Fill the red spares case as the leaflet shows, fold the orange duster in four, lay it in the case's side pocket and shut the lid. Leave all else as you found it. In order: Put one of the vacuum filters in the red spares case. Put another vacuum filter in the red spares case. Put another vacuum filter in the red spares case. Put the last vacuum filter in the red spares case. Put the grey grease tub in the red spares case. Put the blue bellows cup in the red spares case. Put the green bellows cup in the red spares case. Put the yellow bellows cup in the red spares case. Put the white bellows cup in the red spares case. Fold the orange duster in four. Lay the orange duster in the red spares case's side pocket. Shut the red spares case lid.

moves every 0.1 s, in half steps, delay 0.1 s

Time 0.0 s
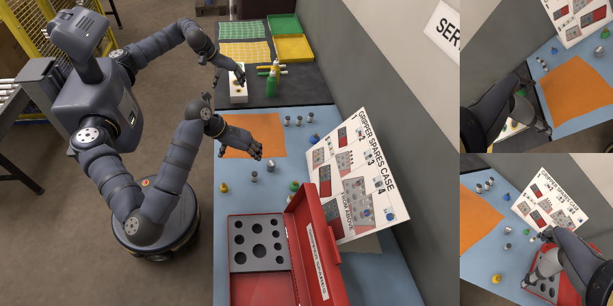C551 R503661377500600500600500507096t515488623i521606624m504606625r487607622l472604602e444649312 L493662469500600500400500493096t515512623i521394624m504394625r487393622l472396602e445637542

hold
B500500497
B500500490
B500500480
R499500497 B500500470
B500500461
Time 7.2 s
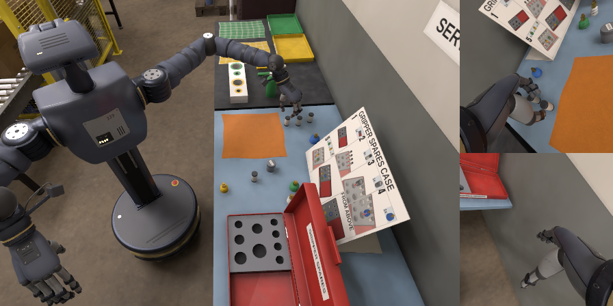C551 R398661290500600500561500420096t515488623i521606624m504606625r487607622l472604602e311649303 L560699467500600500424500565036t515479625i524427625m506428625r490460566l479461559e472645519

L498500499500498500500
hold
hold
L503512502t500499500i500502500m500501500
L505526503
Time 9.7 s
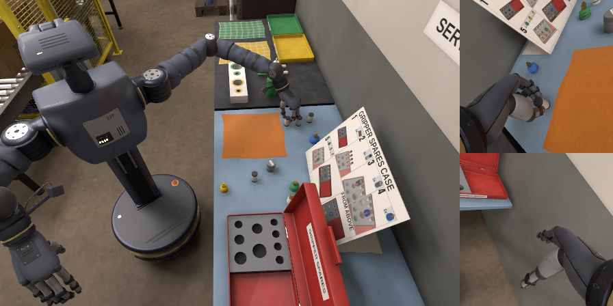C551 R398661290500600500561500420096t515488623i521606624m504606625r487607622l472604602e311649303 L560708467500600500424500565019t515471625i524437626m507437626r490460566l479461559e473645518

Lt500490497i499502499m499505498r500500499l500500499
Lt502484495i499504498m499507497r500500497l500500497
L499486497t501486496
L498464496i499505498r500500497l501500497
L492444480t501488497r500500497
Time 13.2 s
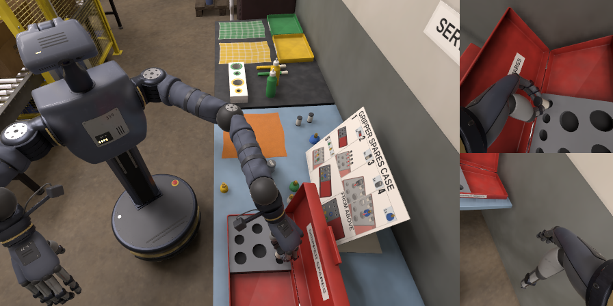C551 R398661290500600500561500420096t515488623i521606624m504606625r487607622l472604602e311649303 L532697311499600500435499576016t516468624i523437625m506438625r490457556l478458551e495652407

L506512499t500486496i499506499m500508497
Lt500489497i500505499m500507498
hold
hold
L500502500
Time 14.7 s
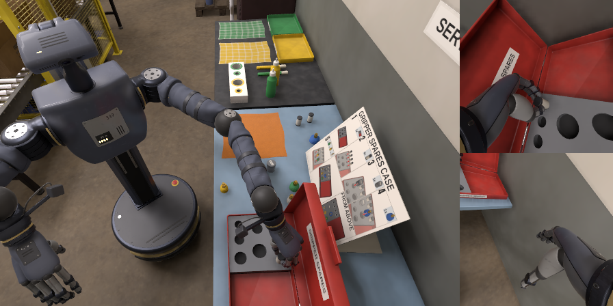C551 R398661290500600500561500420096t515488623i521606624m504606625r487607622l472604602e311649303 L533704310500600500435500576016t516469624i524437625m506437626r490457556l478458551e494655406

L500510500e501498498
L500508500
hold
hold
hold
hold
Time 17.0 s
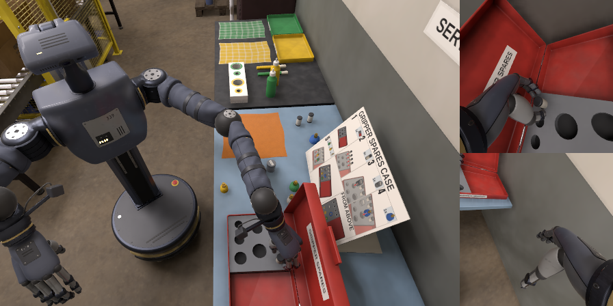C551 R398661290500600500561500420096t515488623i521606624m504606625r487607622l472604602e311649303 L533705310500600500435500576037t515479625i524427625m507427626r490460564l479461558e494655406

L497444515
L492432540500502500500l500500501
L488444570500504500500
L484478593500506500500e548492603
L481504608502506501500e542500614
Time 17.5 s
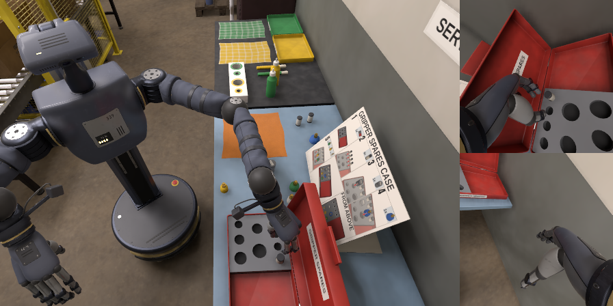C551 R398661290500600500561500420096t515488623i521606624m504606625r487607622l472604602e311649303 L530692323501600499437501578037t515479625i524427625m507427626r490460566l479461560e503650422

L480514613501506503500e533506618
L479516612501508503500e522508615
L479516612502508501500e512506616
L479514612502508501500e504502617
L479514612501508503500e496498611
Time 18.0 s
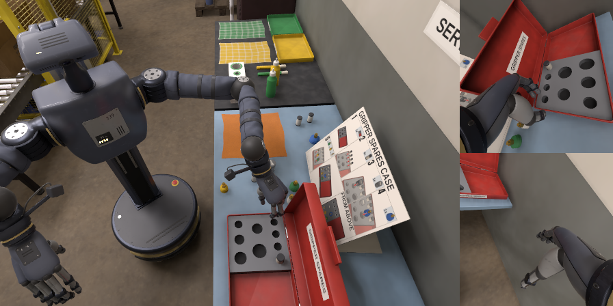C551 R398661290500600500561500420096t515488623i521606624m504606625r487607622l472604602e311649303 L525695352501600499442501582037t515479625i524427625m507427626r490460566l479461560e508651453

L479514612501506503500
L479514612502506501500
L479514607502508501500
L482512597
L485510582502506501500
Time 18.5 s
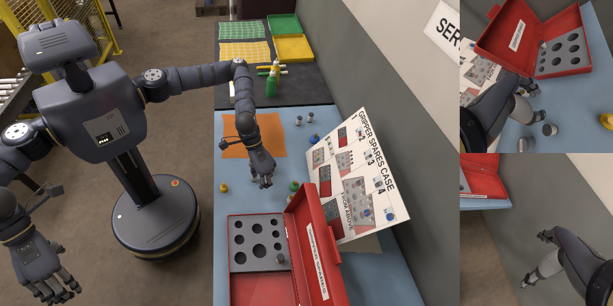C551 R398661290500600500561500420096t515488623i521606624m504606625r487607622l472604602e311649303 L519699380500600499447501585037t515479625i524427625m507427626r490460566l479461560e501650482

L488508562
L493506539
L496504517
hold
hold
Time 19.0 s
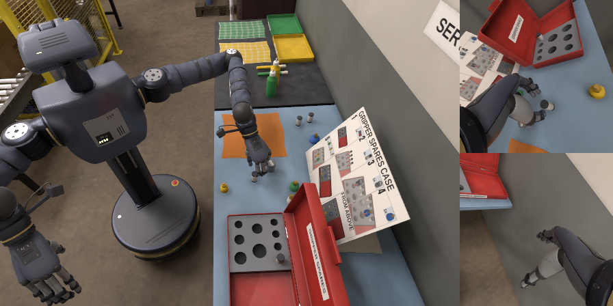C551 R398661290500600500561500420096t515488623i521606624m504606625r487607622l472604602e311649303 L517700390500600500448500586037t515479625i524427625m507427626r490460566l479461560e497648491

hold
L500512500t500499500i499502500m500502500
L500524500
L502532501t500499500i500501500
L502532501
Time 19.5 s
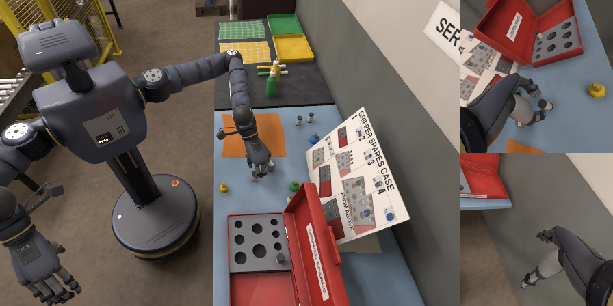C551 R398661290500600500561500420096t515488623i521606624m504606625r487607622l472604602e311649303 L517704390500600500448500586035t515478625i523429625m507428626r490460566l479461560e497649491

L500526500
L500520500
L500510500
hold
hold
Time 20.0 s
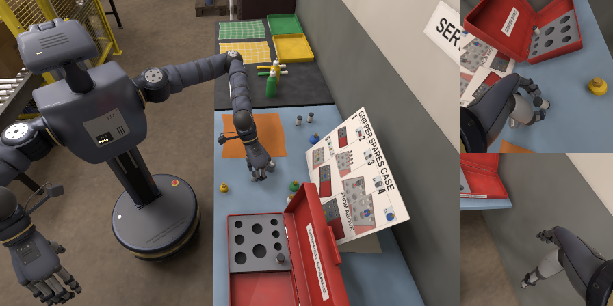C551 R398661290500600500561500420096t515488623i521606624m504606625r487607622l472604602e311649303 L517709390500600500448500586035t515478625i524429625m507429626r490460566l479461560e497649490

hold
Lt500494500i500505500m500506500
hold
Lt500494500i500505500m500506500
Lt500495500i500505500m500506500
Lt500495500i500505500m500506500
Lt500500499i500506500m500502499
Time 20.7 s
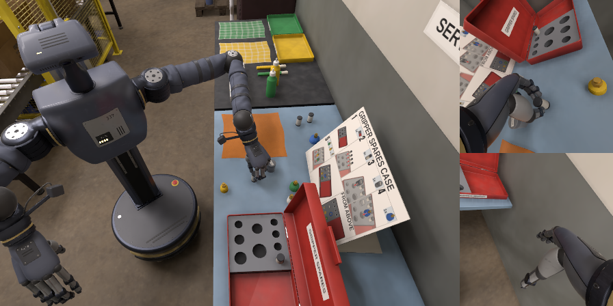C551 R398661290500600500561500420096t515488623i521606624m504606625r487607622l472604602e311649303 L517709390500600500448500586020t515471625i524436626m507436626r490460566l479461560e497649490

Li500506500
Lt500493498i499502499m500504498
Lt501486497i499502498m500507498r500500498l500500498
Lt502483496i499503498m499508498r500500497l501500497
L500488500t501485496i499505498m499508497
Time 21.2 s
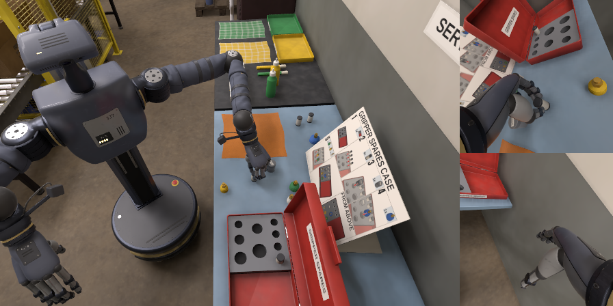C551 R398661290500600500561500420096t515488623i521606624m504606625r487607622l472604602e311649303 L517709390500600500448500586017t515470624i524438625m507438626r490460565l479461558e497649490

L500466500t501487497r500500497l501499497
L501444488500498500500r500500497
L498432467500494500500m500509497r500500497l500500498
L502444441500488500500r500500497l500500498
L513470414500484500500e537506411
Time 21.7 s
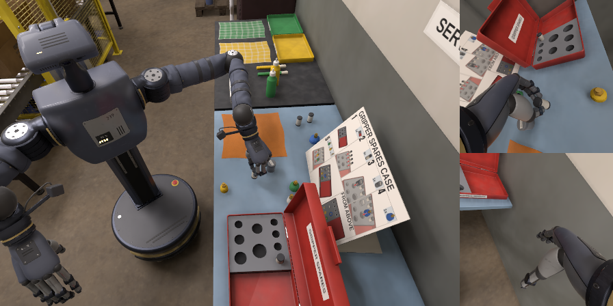C551 R398661290500600500561500420096t515488623i521606624m504606625r487607622l472604602e311649303 L517696385500600500446500584016t515470625i524439625m506438626r491460560l479460554e500649484

L520492397500482500500r500499497l500499498e537506394
L522498394500480500500
L521498396500480500500t501485496i499506499m499509496l500499498
L524496395498480499500t501483495i499507498m499510495r499499499
L524498395498480499500t501481494i499508498m500511495l500499499
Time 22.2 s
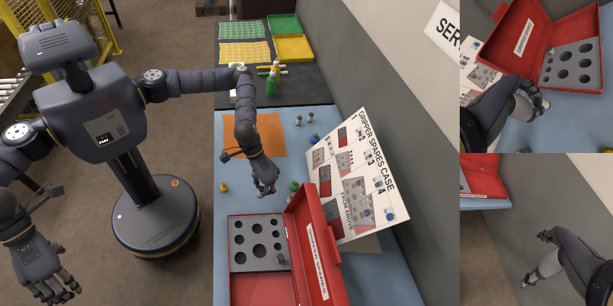C551 R398661290500600500561500420096t515488623i521606624m504606625r487607622l472604602e311649303 L523694358499600500432499573016t515470625i524439625m506438626r491459557l479459551e508651454

L524498395499480497500r499499499
L524498395499480497500r500498499e486494383
L526498396498480499500
L526502403498482499500
L520514419501484498500
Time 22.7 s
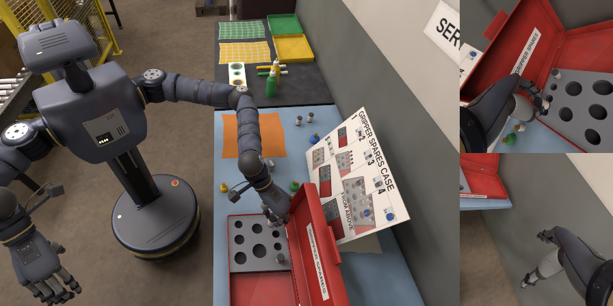C551 R398661290500600500561500420096t515488623i521606624m504606625r487607622l472604602e311649303 L530693331499600500420499560016t515470625i524439625m507438626r490457556l478458551e503651424

L514520444499490497500
L508526471
L505524493
L502514501t501484495i499506498m499510496
Lt501487496i499504498m499508496
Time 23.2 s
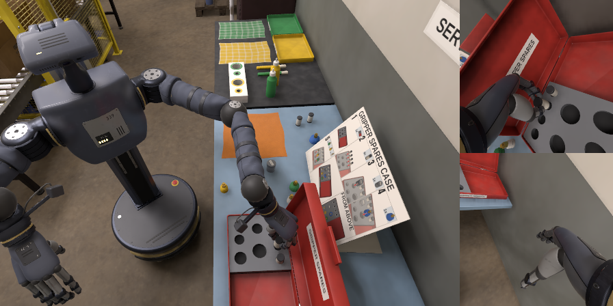C551 R398661290500600500561500420096t515488623i521606624m504606625r487607622l472604602e311649303 L532699320500600500416500555016t515470625i524439625m507438626r490457556l478458551e499653414

hold
hold
L500502500
L503506499
L503510499
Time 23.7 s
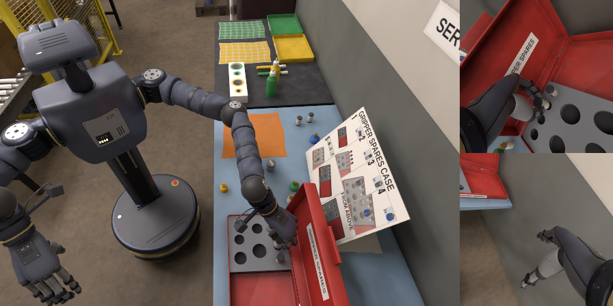C551 R398661290500600500561500420096t515488623i521606624m504606625r487607622l472604602e311649303 L532699320500600500416500555016t515470624i524439625m506438625r490457556l478458551e499654414

L500510500
L500510500
L500510500
L500512500
L500512500
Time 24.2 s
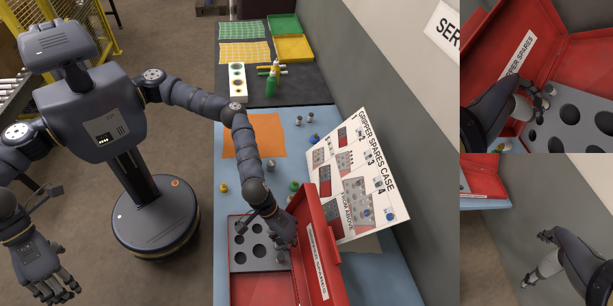C551 R398661290500600500561500420096t515488623i521606624m504606625r487607622l472604602e311649303 L533702320500600500417500555016t515470624i524439625m506438625r490457556l478458551e499655414

L500510500
L500510500
L499510502
L499510502
L502508501
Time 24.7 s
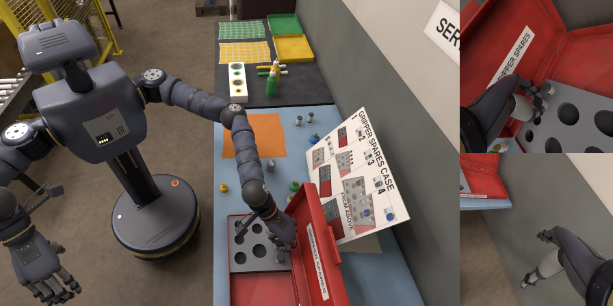C551 R398661290500600500561500420096t515488623i521606624m504606625r487607622l472604602e311649303 L533705320500600500417500555016t515470624i524439625m506438625r490457556l478458551e499656414

hold
hold
hold
Lt500493499i499502500m500505499
Lt500501500i500501500m500501500
Lt500501500i500499500m500499500
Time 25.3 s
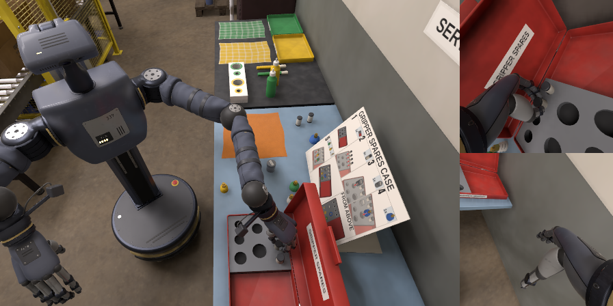C551 R398661290500600500561500420096t515488623i521606624m504606625r487607622l472604602e311649303 L533706320500600500417500555017t515471625i524438625m506438626r490457556l478458551e499657414

Lt500502500i500497500m500497500
Lt500503500i500496500m500496500
Lt500507500i500492500m500491500r500501502l500501501
Li500492500m500492500r500504503l501503503
Lr500501505l500502505
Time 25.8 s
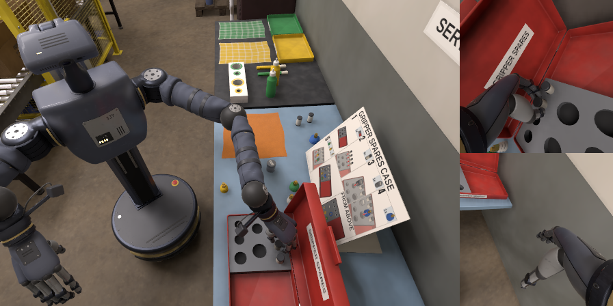C551 R398661290500600500561500420096t515488623i521606624m504606625r487607622l472604602e311649303 L533706320500600500416500555031t515477625i524432625m506431626r490458557l478459551e499657414

Lr500501503
Lr500499505l500500502
Ll501500502
hold
L500486500r500500502l500500502
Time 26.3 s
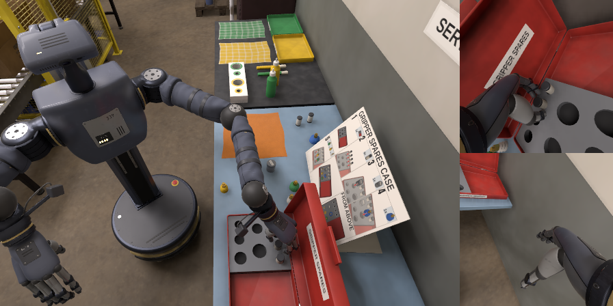C551 R398661290500600500561500420096t515488623i521606624m504606625r487607622l472604602e311649303 L533706320500600500416500555037t515479625i524428625m506427626r490459564l479461557e499657414

L500466500l500500502e503478499
L496444512r500501501e510470514
L489428534r500501501e519468535
L479438561500498500500l500500501e528474565
L474470587e532488588
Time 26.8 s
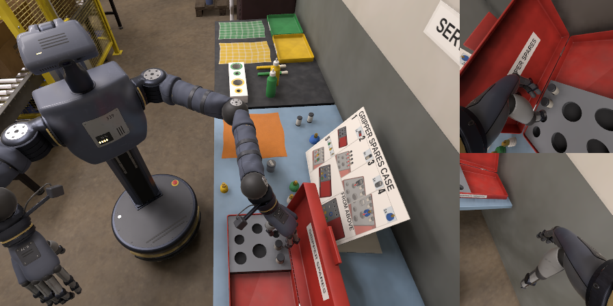C551 R398661290500600500561500420096t515488623i521606624m504606625r487607622l472604602e311649303 L531693325501600500416501555037t515479625i524428625m506427626r490460566l478461559e503650422

L471498602501498503500e529498598
L470508606501498503500
L475508607502498501500
L485508609502498501500
L497508610
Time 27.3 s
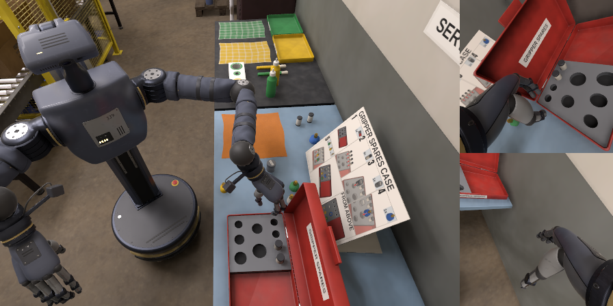C551 R398661290500600500561500420096t515488623i521606624m504606625r487607622l472604602e311649303 L524692352501600499415501553037t515479625i524428625m506427626r490460566l478461560e508651449

L510508609502498501500
L521508607502498501500
L529508605501498503500
L537506601501498503500
L544506598502498501500
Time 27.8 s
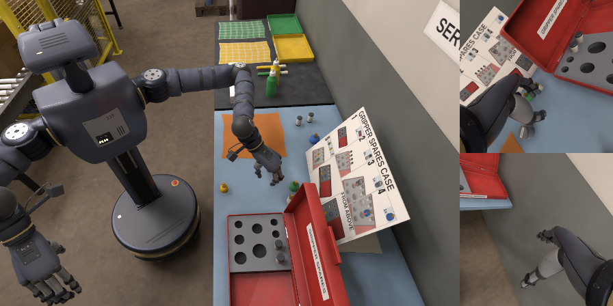C551 R398661290500600500561500420096t515488623i521606624m504606625r487607622l472604602e311649303 L529694380500600499414500551037t515479625i524428625m506427626r490460566l478461560e503650477

L548506596500498500500
L550506596500498500500
L552506597500498500500
L552506597500496500500
L550506596
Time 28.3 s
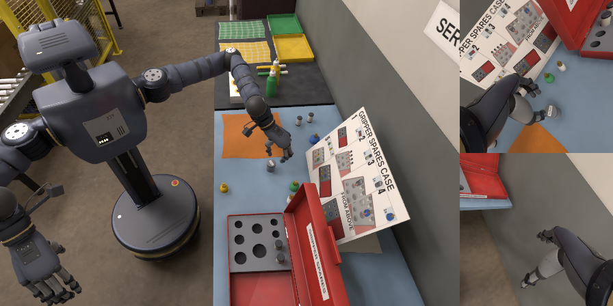C551 R398661290500600500561500420096t515488623i521606624m504606625r487607622l472604602e311649303 L542696406500600499413500550037t515479625i524428625m506427626r490460566l478461560e493646497

L552506594500498500500
L553506595e468492543
L553506595500498500500e469498537
L552506594500496500500
L550506596
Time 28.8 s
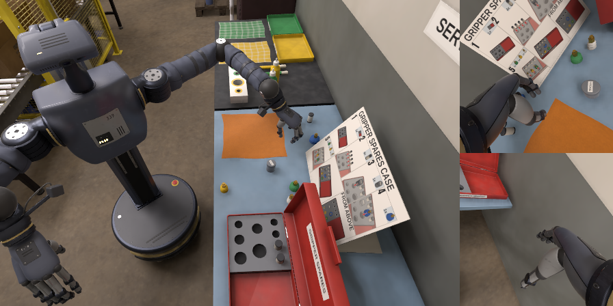C551 R398661290500600500561500420096t515488623i521606624m504606625r487607622l472604602e311649303 L555698432500600499412500548037t515479625i524428625m506427626r490460566l478461560e484644508

L550506596
L550506596501498498500
L549506590501496498500
L546504585
L539504571500498500500
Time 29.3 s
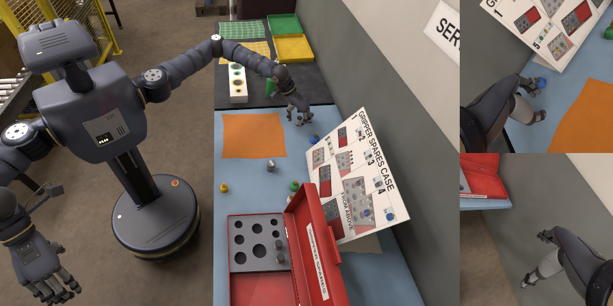C551 R398661290500600500561500420096t515488623i521606624m504606625r487607622l472604602e311649303 L569699457500600500411500546037t515479625i524428625m506427626r490460566l478461560e481643512

L528504554
L517502531
hold
L502498501
hold
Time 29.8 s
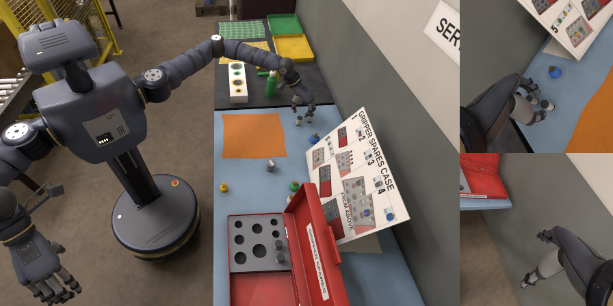C551 R398661290500600500561500420096t515488623i521606624m504606625r487607622l472604602e311649303 L574700467500600500411500545037t515479625i524428625m506427626r490460566l478461560e481643511

L500500500
L500508500t500498499i500501500m500501499
L500520500
L500528500t500499500m500501500
L499532502
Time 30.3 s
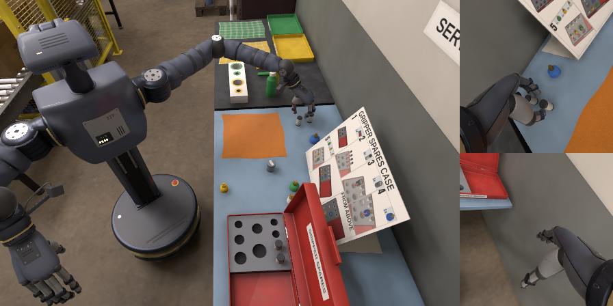C551 R398661290500600500561500420096t515488623i521606624m504606625r487607622l472604602e311649303 L574703467500600500411500545034t515478624i524429625m506428625r490460566l478461560e481643511

L499530502e503508499
L500524500
L501514498
L498506499
hold
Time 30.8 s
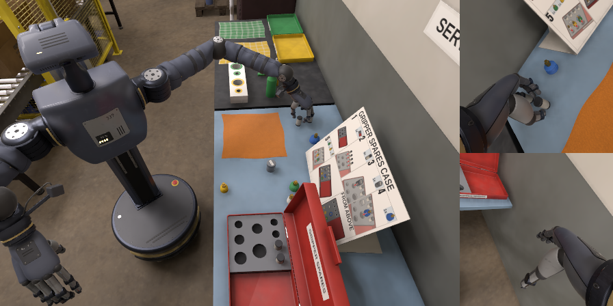C551 R398661290500600500561500420096t515488623i521606624m504606625r487607622l472604602e311649303 L574709467500600500411500545034t515478625i524429625m506429625r490460566l478461560e482644510

hold
hold
Lt500495500i500504500m500505500
hold
Lt499495500i500505500m500505500
Lt499495500i500505500m500505500
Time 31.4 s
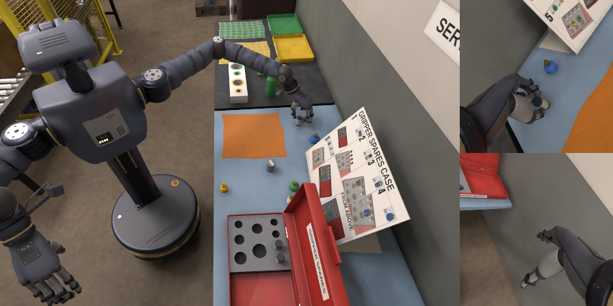C551 R398661290500600500561500420096t515488623i521606624m504606625r487607622l472604602e311649303 L574709467500600500411500545025t515473625i524433625m506433625r490460566l478461560e482644511

Lt500495500i500505500m500505500
Lt500495500i500505500m500505500
Lt500500499i500505500m500501500
Lt500495499i499501500m500503499
Lt501488496i499503498m500505497r500500498l501500498
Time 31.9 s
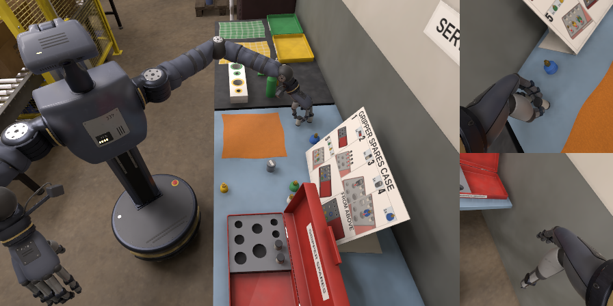C551 R398661290500600500561500420096t515488623i521606624m504606625r487607622l472604602e311649303 L574709467500600500411500545019t515471625i524438626m506437626r490460566l478461560e482644511

Lt502482495i499505498m499507497r500500497
L500486500t502484495i499506498r500500497l501499497
L499464497i499507498m500508497r500500497
L489444480r500500497l501500498
L476434454i498508498r500500497l500500498
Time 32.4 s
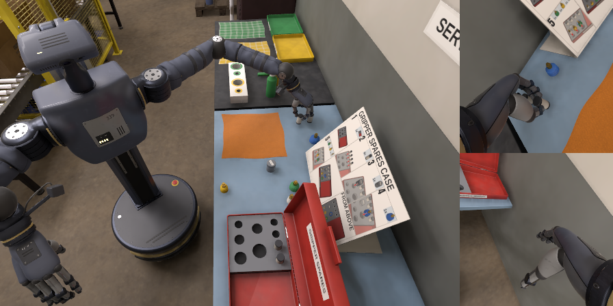C551 R398661290500600500561500420096t515488623i521606624m504606625r487607622l472604602e311649303 L573702465500600500411500545016t516468624i524437625m507437625r490460562l479460556e481644511

L464444429r500500497l500500498
L456470409t501484495m499509496r500500497l500500498
L450492400500502500500i499508497l500499498
L450500400r500499498l500499498
L450500400499502502500
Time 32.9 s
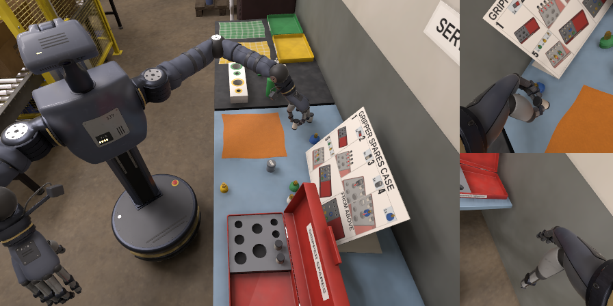C551 R398661290500600500561500420096t515488623i521606624m504606625r487607622l472604602e311649303 L562695442501600500411501546016t515469624i524438625m506437625r491460558l479459552e483643510

L450498397
L449498399500502500500t500484495r499499499l500499499
L450498400500504500500
L450500400
L450500400r500498499
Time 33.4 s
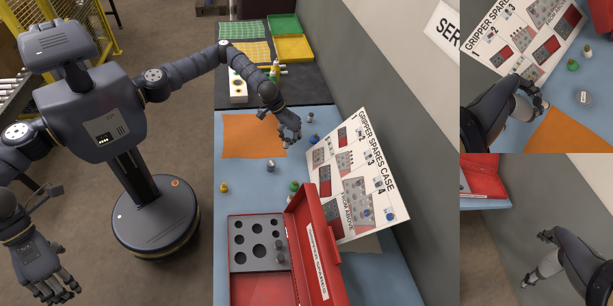C551 R398661290500600500561500420096t515488623i521606624m504606625r487607622l472604602e311649303 L549694415500600500412500548016t515469624i524438625m506437625r490458556l478458551e491646500

L450498400
L450498400500502500500
L449498399e541512424
L450498400500502500500e536508416
L451498398500502500500e533506411
